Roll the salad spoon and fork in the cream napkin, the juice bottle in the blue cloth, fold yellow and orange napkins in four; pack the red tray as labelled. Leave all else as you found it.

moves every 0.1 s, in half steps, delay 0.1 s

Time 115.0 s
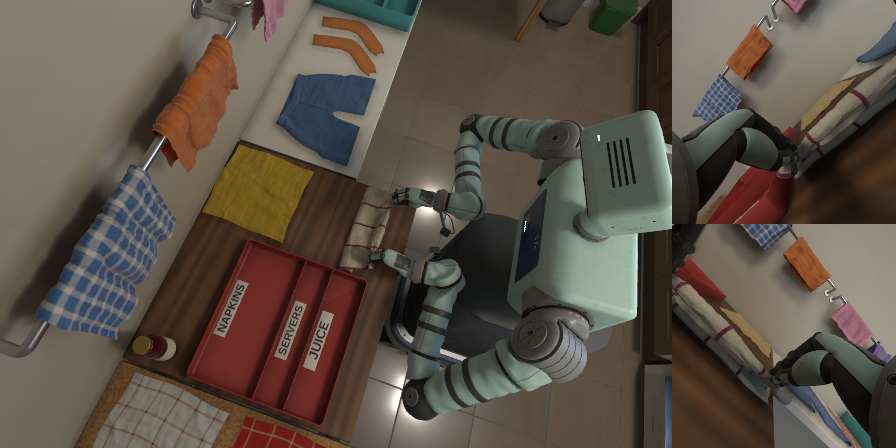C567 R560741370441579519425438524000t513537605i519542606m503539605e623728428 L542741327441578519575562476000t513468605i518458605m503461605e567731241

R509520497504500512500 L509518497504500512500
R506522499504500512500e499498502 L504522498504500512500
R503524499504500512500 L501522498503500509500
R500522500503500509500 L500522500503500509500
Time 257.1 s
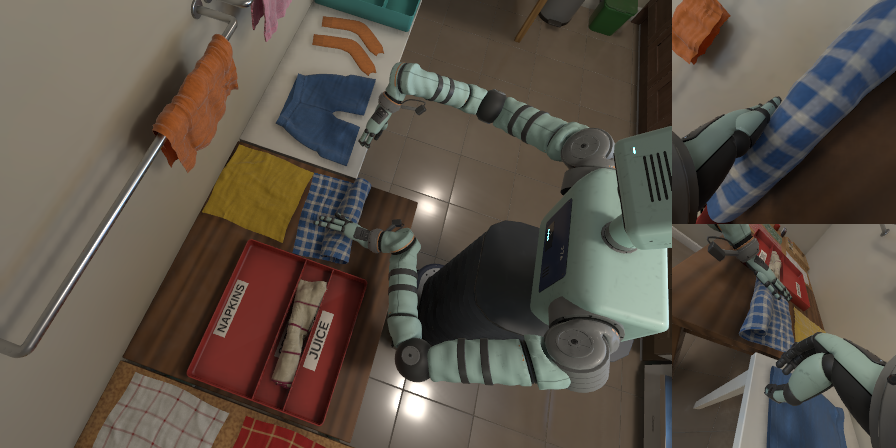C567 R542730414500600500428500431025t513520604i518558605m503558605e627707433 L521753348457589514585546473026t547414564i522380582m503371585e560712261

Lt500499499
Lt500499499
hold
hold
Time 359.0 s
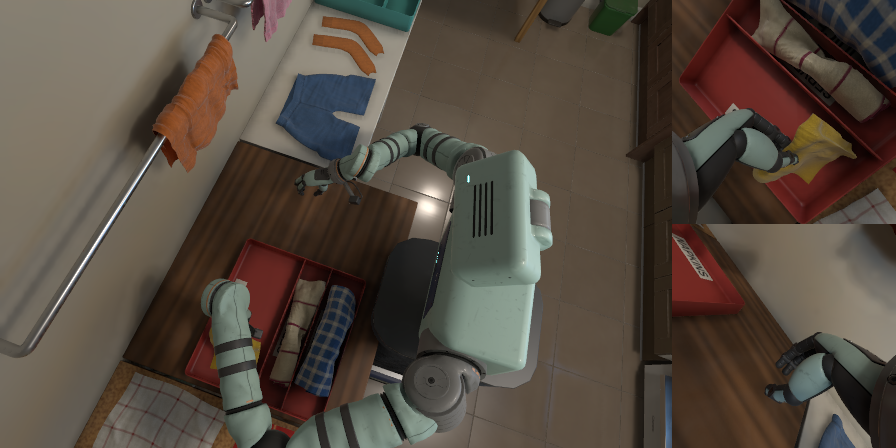C567 R498732370482598501402482506025t513520604i518558606m503558606e579725414 L458734273478570432479429433000t512469605i517457605m504456606e486685219

L507514514494500501500
L507514514493500503500
L507514512493500503500
L507514512493500503500
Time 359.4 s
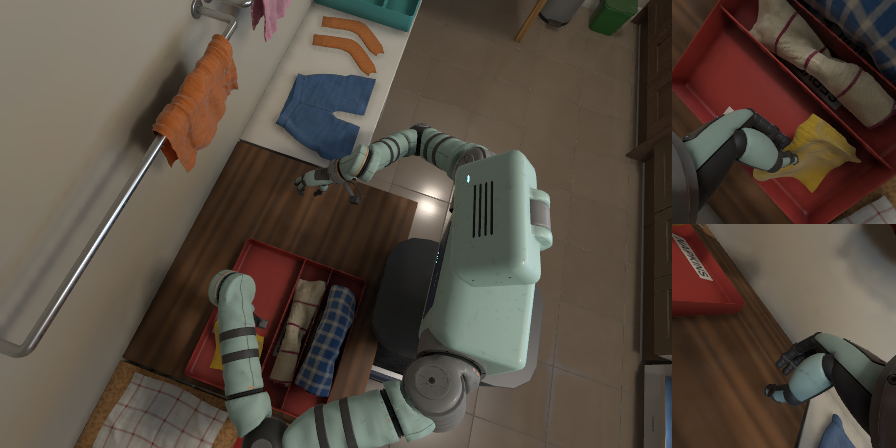C567 R498732370482598501402482506025t513520604i518558606m503558606e579725414 L459738276477566429480425437000t512469605i517457605m504456606e485686224

L507514512
L507516512496500502500
L505516511493500503500
L505514511493502503500
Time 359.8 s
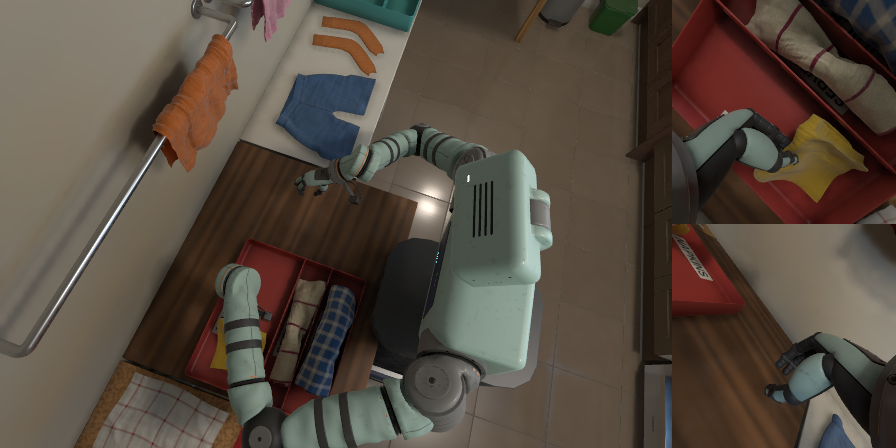C567 R498732370482598501402482506025t513520604i518558606m503558606e579725414 L460742279476563426481422440000t512469605i517457605m504456606e484688228

L506514513493502503500
L506514513494500501500
L507514512496500502500
L507512512496500502500
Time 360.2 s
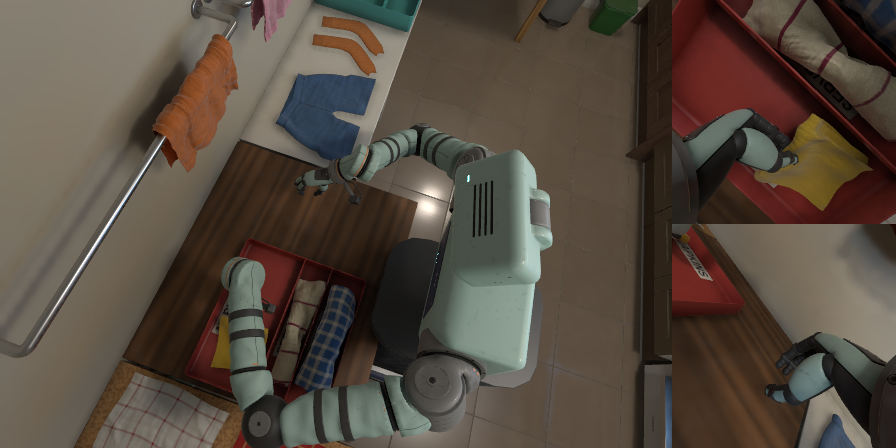C567 R498732370482598501402482506025t513520604i518558606m503558606e579725414 L461745281475559423482419444000t512469605i517457605m504456606e483690233

L504506508
hold
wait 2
L501496498t506465481i498521488m501513493
L501494498t503482491i499508495m500502496
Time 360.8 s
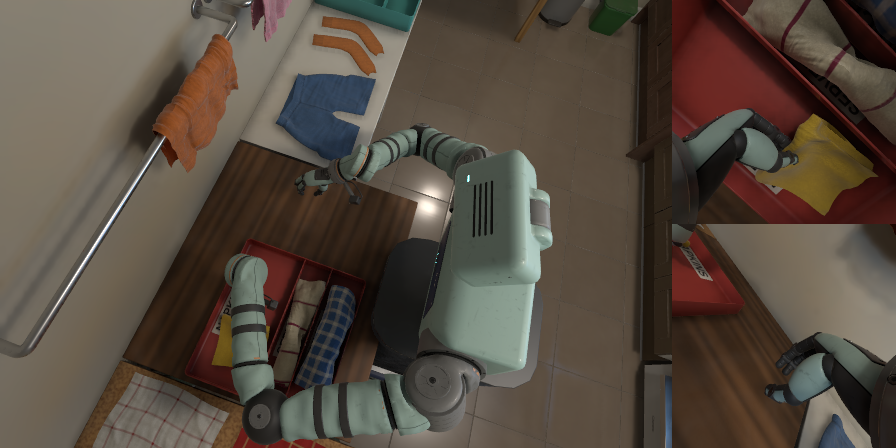C567 R498732370482598501402482506025t513520604i518558606m503558606e579725414 L461747283475557422482418445000t512469605i517457605m504456606e483691235

L503492499t501502499i500490500m500490499
L503492499t501510500i500485500m501487499
Lt501514501i501485500m501487500
L503494499503500499500t500511501i501491500m500492500
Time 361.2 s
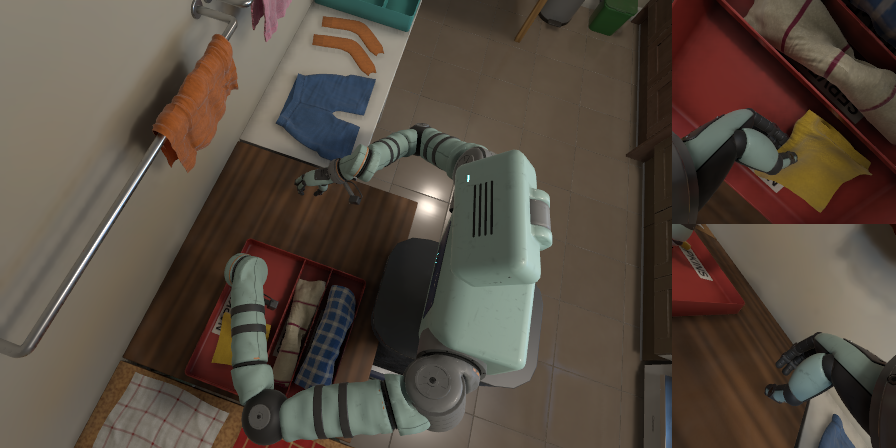C567 R498732370482598501402482506025t513520604i518558606m503558606e579725414 L461746283475557422482418445007t513469604i517450605m503449605e483691235

L503494499t500505500i500498500m500497500
L503494499t500501500
Lm500501500
L502494501
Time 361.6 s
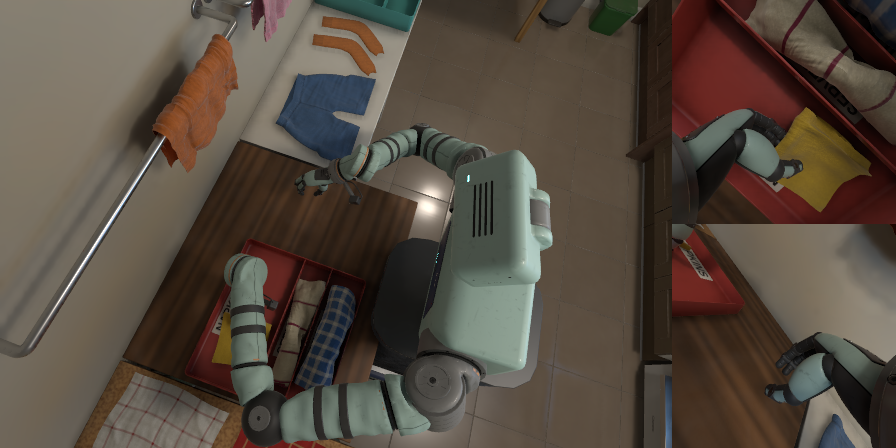C567 R498732370482598501402482506025t513520604i518558606m503558606e579725414 L462746283475558423482419444025t513479604i518442605m504442605e483690235

L504494505503500499500
L504494508
L507494514503500499500
L508494520503500499500
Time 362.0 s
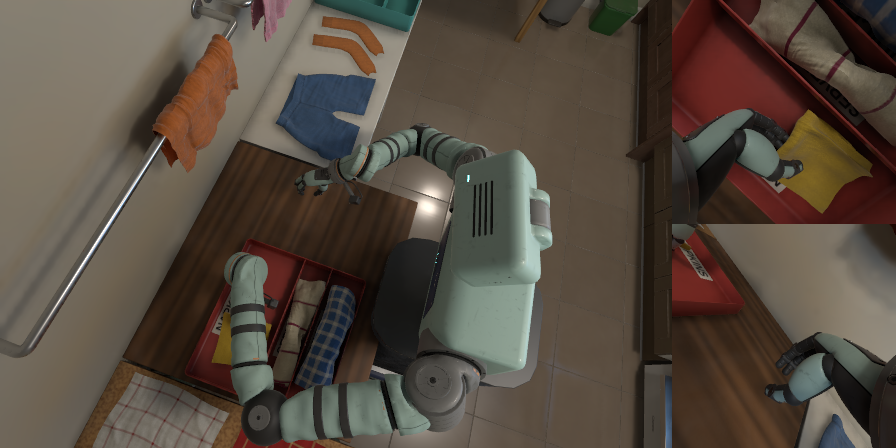C567 R498732370482598501402482506025t513520604i518558606m503558606e579725414 L462745284475559424482420443025t513480604i518442605m504442605e483690235

L508494524503500499500e498510521
L510496525503500499500
L507496514
hold
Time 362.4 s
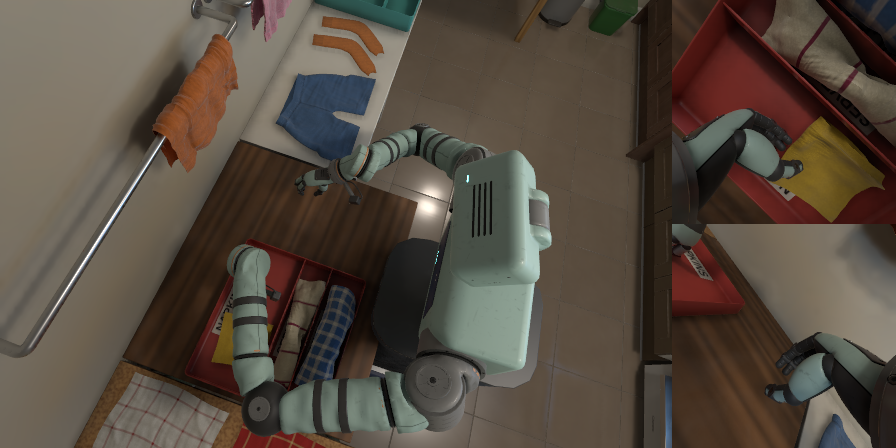C567 R498732370482598501402482506025t513520604i518558606m503558606e578725414 L463745289475561425481421442025t513480605i518442605m504442605e483691239

hold
hold
L505480511514498497500
L509462523527496496500
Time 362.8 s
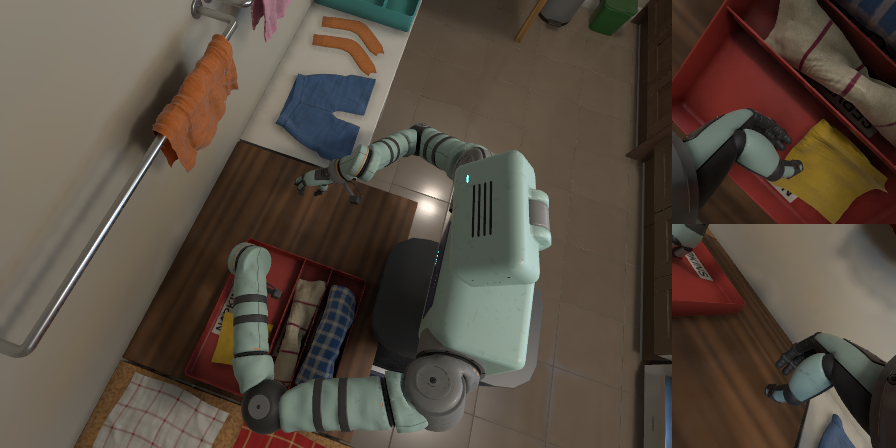C567 R498732370482598501402482506025t513520604i518558606m503558606e578725414 L464744290475561425481421442025t513480605i518442605m504442605e483691240

L511458524528494497500
L510460521528490497500
L510460521527488499500
L511462524526486500500
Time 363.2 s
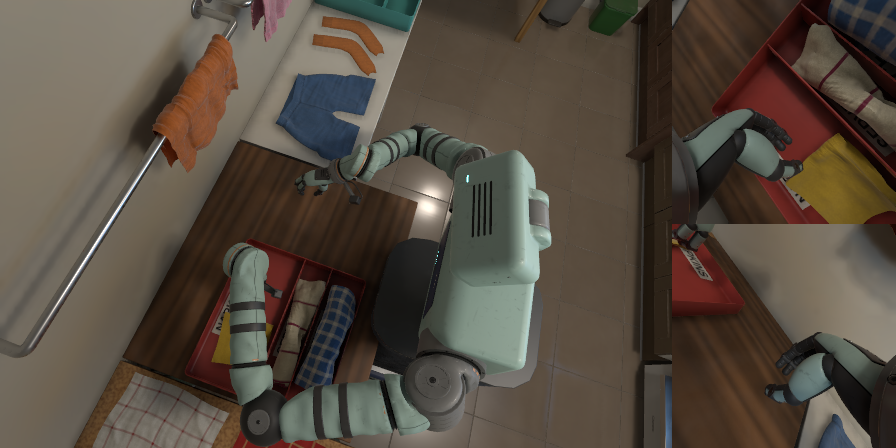C567 R498732370482598501402482506025t513520604i518558606m503558606e578725414 L466736297481578440483437424025t513480605i518442605m504442605e483689235

L510462521525484502500
L513464520525484502500
L513464520526484500500
L514464519526484500500
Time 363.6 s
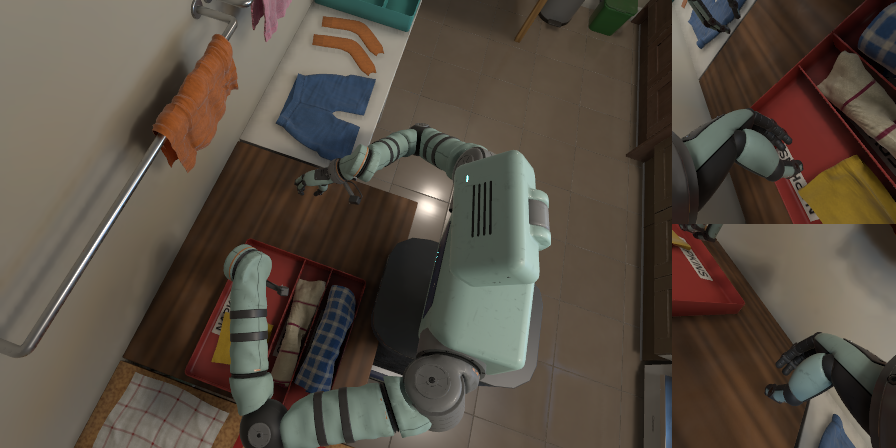C567 R498732370482598501402482506025t513520604i518558606m503558606e578725414 L468728302487588455494453412025t513480605i518442605m504442605e483688231

L516466520526484500500
L515468517523486501500
L509480508514492500500e503512495
L503492502
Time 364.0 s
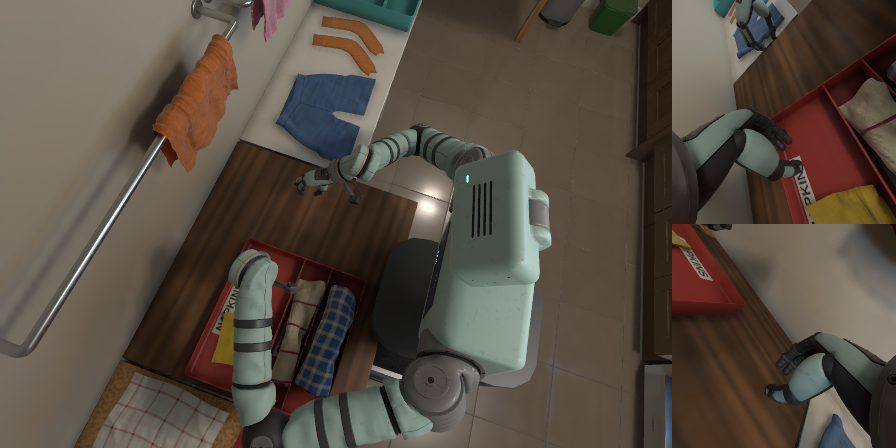C567 R498732370482598501402482506025t513520604i518558606m503558606e578725414 L471722307490595470504470405025t513480605i518442605m504442605e484688228

hold
hold
R498476503501502503500t500498500i500503500m500503500 L503480507509490501500t500503500i500497500m500497500
R494456508t500492500i500508500m500509500 L503462514519482503500t500508500i500491500m500491500
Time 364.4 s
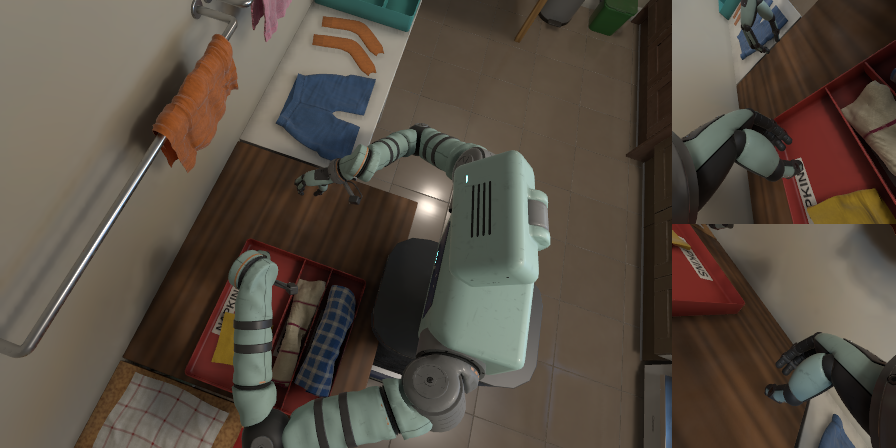C567 R498731371482598501402482506025t513520604i518558606m503558606e578725414 L471721307491595472506472404025t513480605i518442605m504442605e484689227

R493448510501502503500t500487500i500513500m500514500 L503456517521480504500t500514500i500486500m500486500
R492448509501504503500t500483500i500517500m500517500 L502456516522480503500t500517500i500483500m500483500
R492446509501504503500t500484500i500515500m500515500 L501452517522480503500t500515500i500485500m500485500
R492444509501504503500 L501450517522480503500
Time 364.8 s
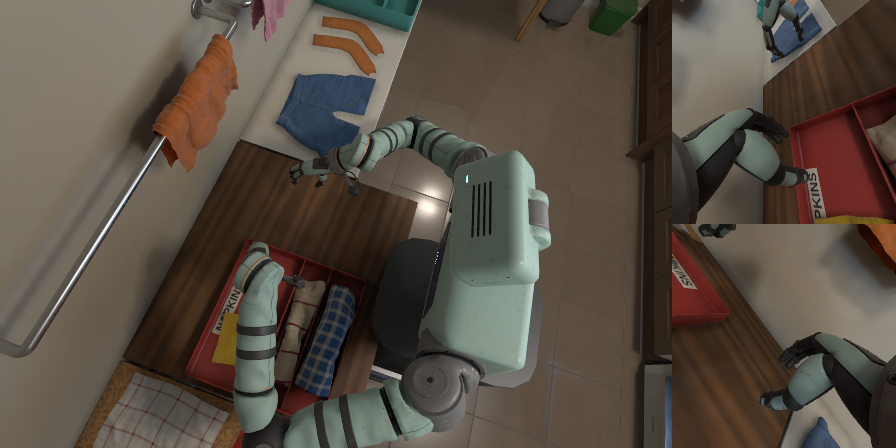C567 R495720373480598502402480508054t513506605i518573606m503573606e573720416 L471712312492599487522489403055t513494605i518427606m503427605e484688226

R491440511499504504500t500495500 L501448517522480503500
R491438511499502504500 L500446519522480503500i500499500
R491438511502502504500 L500446519521480504500t500501500
R489438509502504504500e471462507 L498446518521480504500e498496511
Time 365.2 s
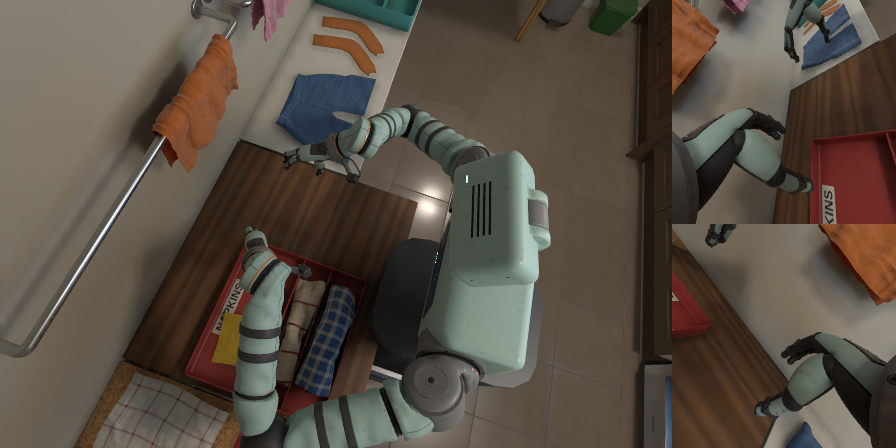C567 R493709375478597502403478510069t513499605i518580606m503580606e567712420 L471702316491600500535503406068t513501605i518420605m503420605e484685225

R489436509501504503500e472460506 L498442521522480503500
R489434509501502503500e474456507 L498442521522480503500
R488432511499504504500e474454507 L498442521519478503500
R488430511499504504500e475452505 L498440521517478504500
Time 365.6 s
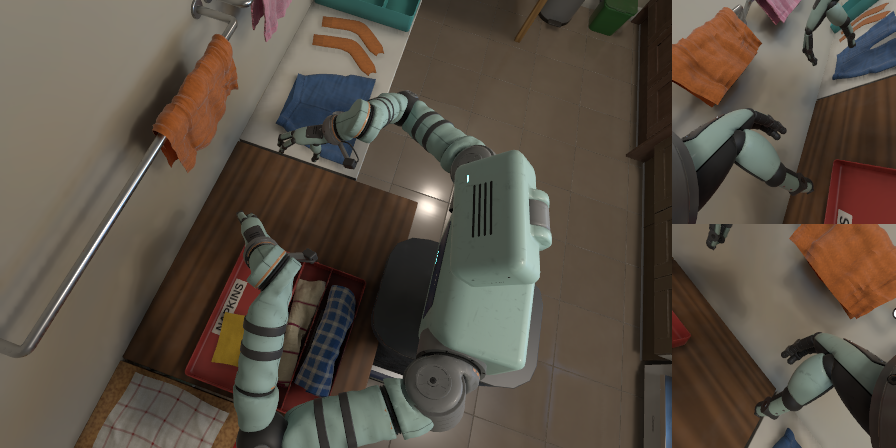C567 R490694378475597504404475512069t513499605i518580606m503580606e561701422 L470688322487598516551521416069t513501605i518420605m503420605e483682228

R488424511501506503500e473446504 L498434525509476504500
R490420512501506503500e472440498 L498430528505472503500
R490416512501506503500e475438498 L498424528503472502500
R488410511501508503500e474432495 L497420529502474504500
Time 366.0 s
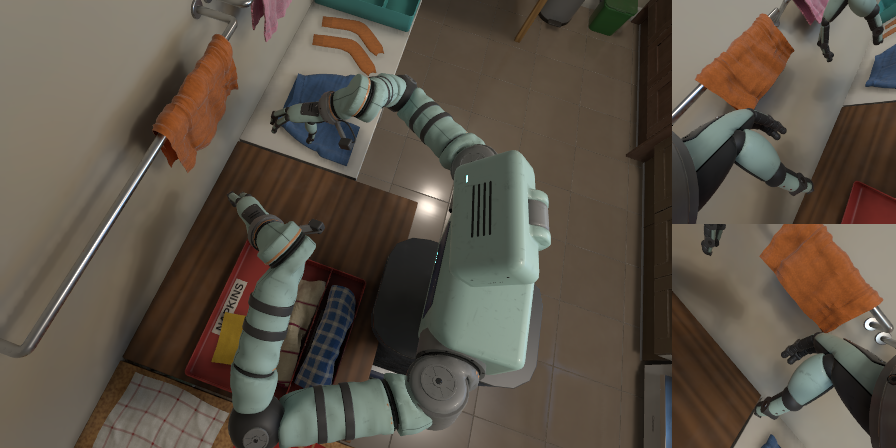C567 R487677381474596505405473517069t513499605i518580606m503580606e555688423 L469674328481596520566527430069t513501605i518420605m503420605e481672235

R486408510502508504500e473432490 L496420531502472504500
R486410510502506504500e478442490 L495420530502472501500
R485414509499506504500e477446485 L491422528501472503500
R483416508499506504500e476450482 L491424525502472504500
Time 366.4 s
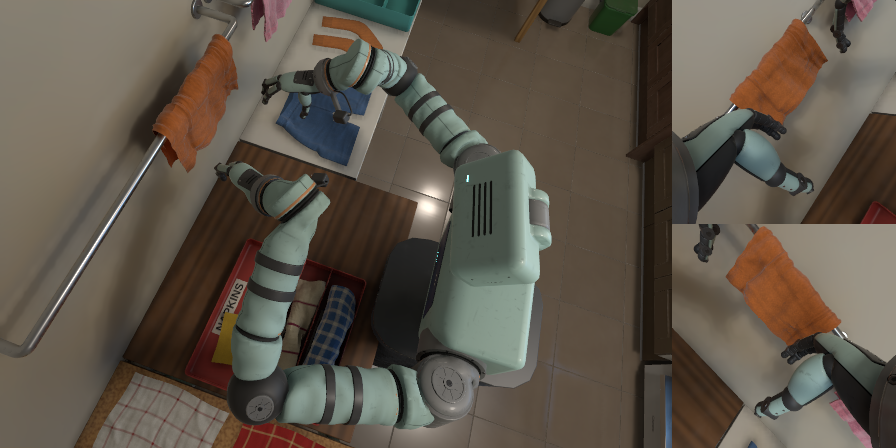C567 R483657384472596507407471522069t513499605i518580606m503580606e550673421 L467656335476596516579528445069t513501605i518420605m503420605e482655247

R482422510502506504500e473452475 L487428523502474504500
R480432508502506504500e475464476 L485436519502474504500
R477440506501506503500e474468474 L482444517502480504500
R474446507e470472469 L477450516502488501500
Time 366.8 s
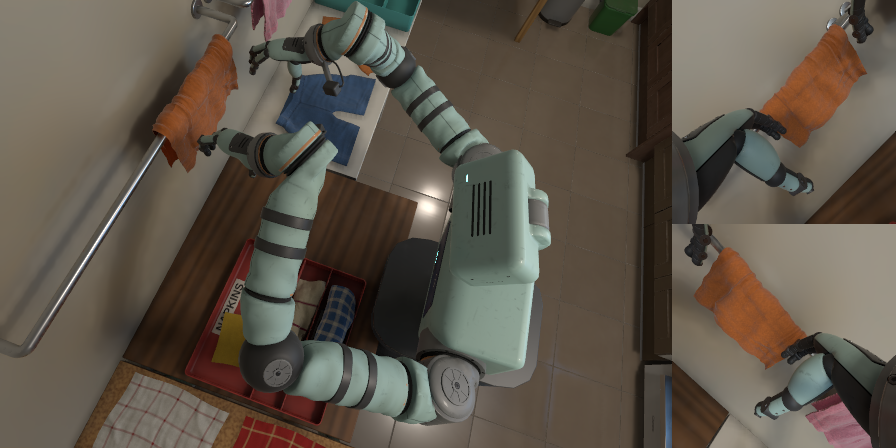C567 R478642387471595508408470526069t513499605i518580606m503580606e546661417 L463642340472595511588530463069t513501605i518420605m503420605e488641258

R470450509501504503500 L471452515502492501500
R466456509 L468456515501494503500
R463460509502504501500 L466458516501494503500
R466466509 L465464513502494501500
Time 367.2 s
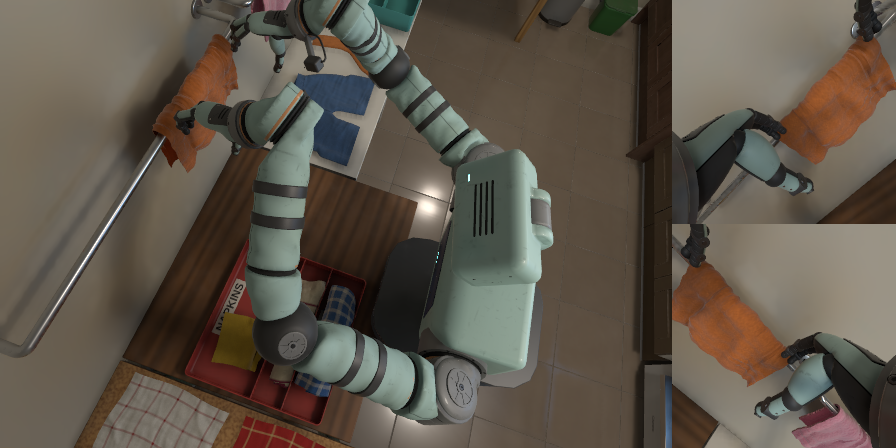C567 R470631389471595509409470528069t513499605i518580606m503580606e540655410 L456632345471595510590531468069t513501605i518420605m503420605e492635267

R481478504 L480478506502496501500
hold
hold
hold
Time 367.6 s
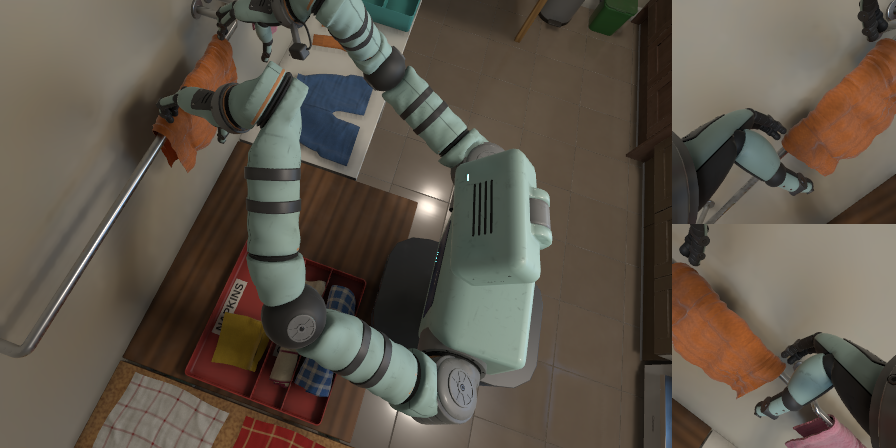C567 R466628391471595509409469529069t513499605i518580606m503580606e537652406 L452628346471595509591531471069t513501605i518420605m503420605e495633272

hold
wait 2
R503498495 L503498495
hold
hold
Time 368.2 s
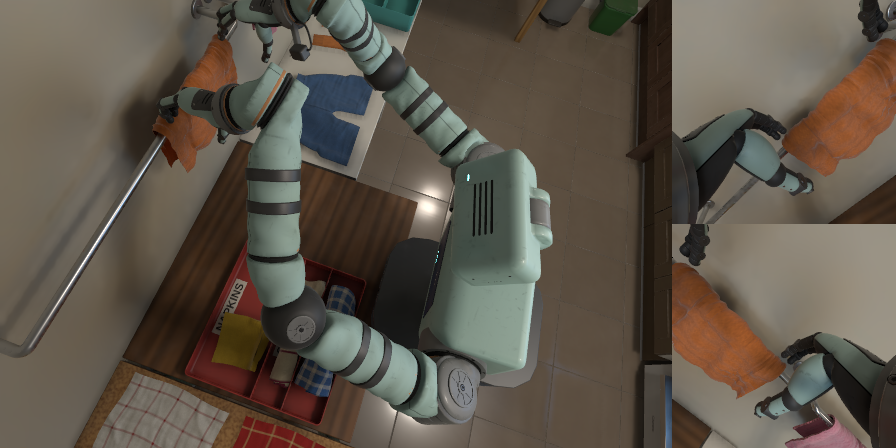C567 R466628390471595510409469529069t513499605i518580606m503580606e537652406 L452628346470595509590531471069t513501605i518420605m503420605e495633272

hold
R486496503 L484498502
R470496509498500499500 L468498505498500499500
R466498511499502497500 L462498506499500497500
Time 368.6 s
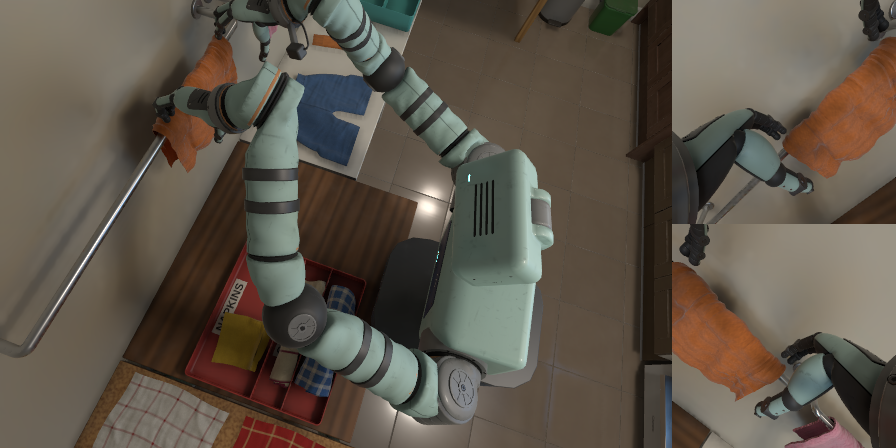C567 R464628391471595509409469529069t513499605i518580606m503580606e536652405 L450628346471595509591531471069t513501605i518420605m503420605e495634273

R470498509499502497500 L467498507499500497500
R474496507 L474496507
R480498506500500500500 L479494503500500500500
R485498505501500498500 L483498503499500497500
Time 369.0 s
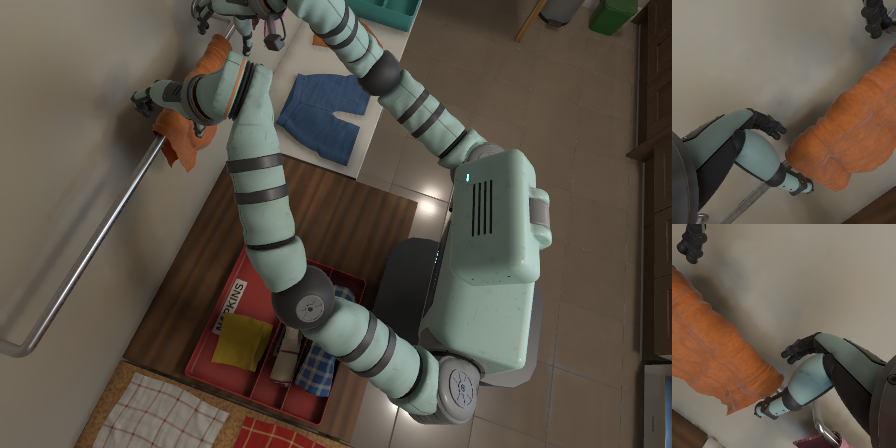C567 R457628394473596509409472530069t513499605i518580606m503580606e533650401 L442628348473596508591528471069t513501605i518420605m503420605e498633279

R486500503499500497500 L486500503499500497500
R487506501 L488506500499500497500
R490512501499500497500 L491514499
R493516500 L492518497499500497500
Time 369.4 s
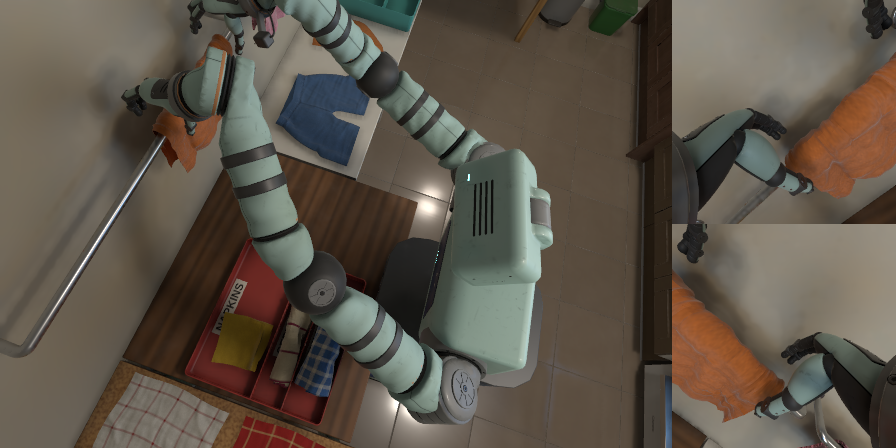C567 R453630395475597508408474530069t513499605i518580606m503580606e532649398 L438630350476597508592526470069t513501605i518420605m503420605e502632284

R497514498499500497500 L495516497
R499512497 L498514499
R501510498 L501512498
R501510498 L503510495
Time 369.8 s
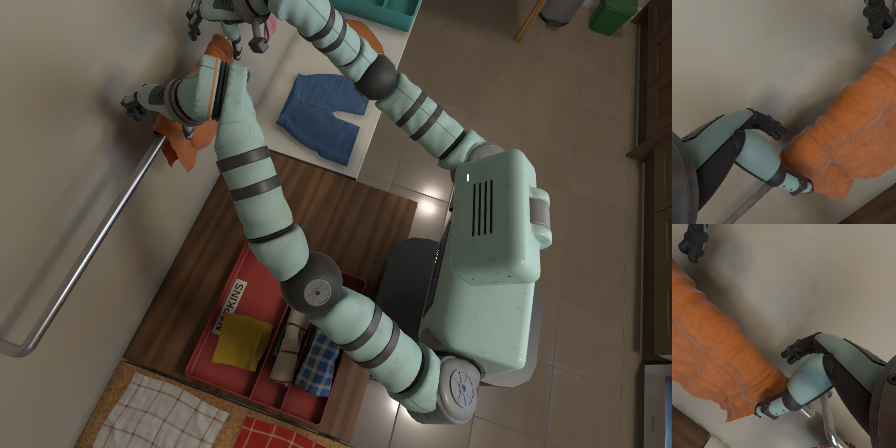C567 R452634396477597508408476530069t513499605i518580606m503580606e531651399 L437634350477597507592524470069t513501605i518420605m503420605e501634284

R501510498 L503510495
R502504497
L503500495
hold
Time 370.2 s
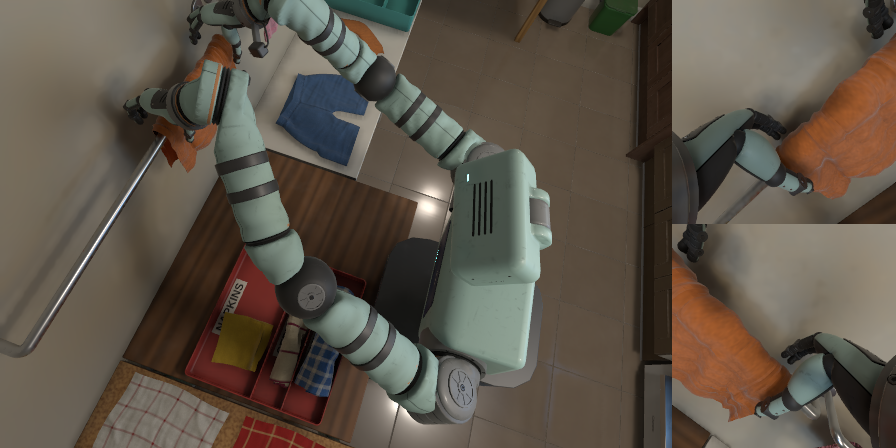C567 R452636396477597508408476530069t513499605i518580606m503580606e531653400 L436636350477597507592524470069t513501605i518420605m503420605e499636283

hold
hold
R502498497
hold
L505498496
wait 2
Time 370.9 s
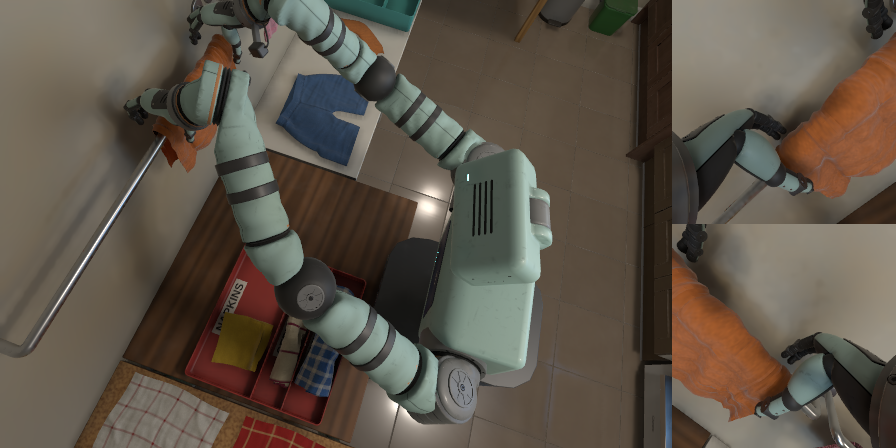C567 R452636396477597507408476530069t513499605i518580606m503580606e531653400 L437636350477597507592524470069t513501605i518420605m503420605e499636283

Rt500502500i500499500m500498500 Lt500498500i500502500m500503500
R502498497t500504500i500497500m500496500 L503500495t500496500i500505500m500505500
R502500497t500504500 L502502497t500496500m500505500
R502500497t500504500i500497500m500496500 Lt500496500i500504500m500505501
Rt500504500i500497500m500495500 Lt500496500i500504500m500505501
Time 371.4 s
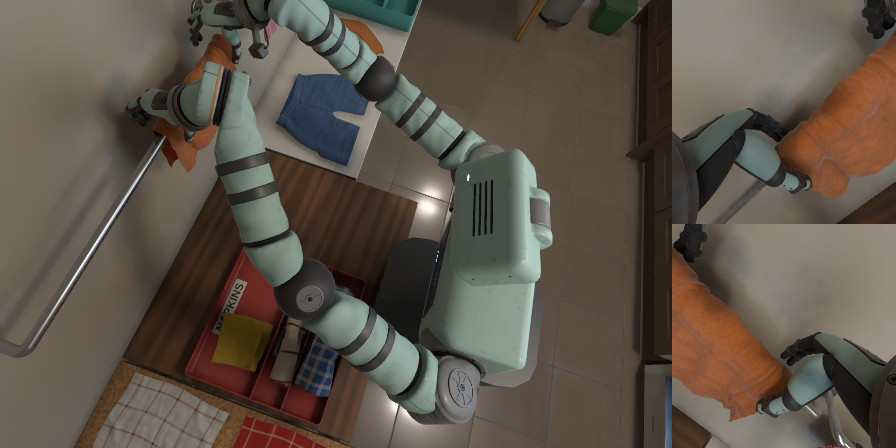C567 R452636396477597508408476530062t513502605i518577606m503577606e531653400 L437636350477597507592524470061t513498605i518424605m504425605e499636282

Rt500504500i500497500 Lt500496500i500504500m500505500
Rt500504500i500497500m500495500 Lt500496500i500505500m500505500
Rt500504500i500497500m500495500 Lt500496500i500505500m500505500
Rt500504500i500497500m500495500 L503498495t500496500i500505500m500505500
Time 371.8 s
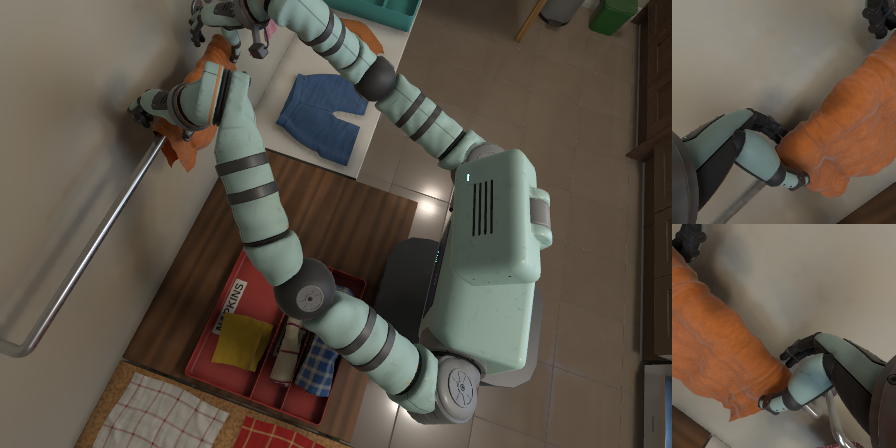C567 R452636396477597507408476530055t513506605i518574606m503572606e531653400 L437636350477597507592524470052t513494605i518429605m504430605e499636282

Rt500504500i500496500m500495500 Lt500496500i500505500m500505500
Rt500504500m500494500 Lt500496500i500505500m500505500
Rt500504500i500496500m500494500 Lt500496500i500505500m500505500
Rt500504500i500496500m500494500 Lt500496500i500505500m500505500
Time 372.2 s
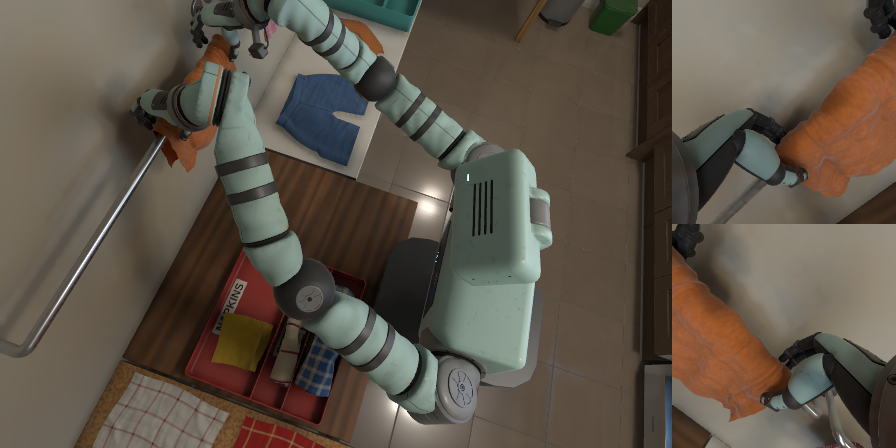C567 R452636396477597507408476530044t513511605i518570606m503565606e531653400 L437636350477597507592524470041t513489605i518435605m504436605e498636282

Rt500504500i500496500m500494500 Lt500496500i500505500m500505500
Rt500504500i500495500m500494500 Lt500495500i500505500m500505500
Rt500504500i500495500m500494500 Lt500495500i500505500m500506500
Rt500504500i500494500m500494500 Lt500495500i500506500m500506500
